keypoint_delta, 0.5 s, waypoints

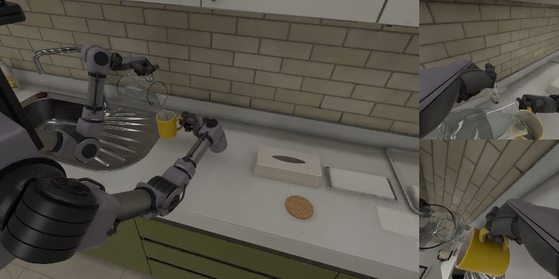R -129 592 839, -98 0 19, 19 13 97, 0, tips 33 82 80, 20 28 89, 5 26 82, -12 41 58, -27 36 55. L -217 441 883, 56 83 -6, -51 29 -81, 0, tips 48 -86 84, 22 -45 71, 5 -45 61, -12 -44 56, -28 -42 56. Base. Camera 749, 2 64 77, 100 -3 0

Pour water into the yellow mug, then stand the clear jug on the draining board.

R500499501501499501501499501t498502507i500501495m500499493r500495500l500500500 L510488494486508510487508509t495497499i500499495m500498496r500499497l500499499 B500500500
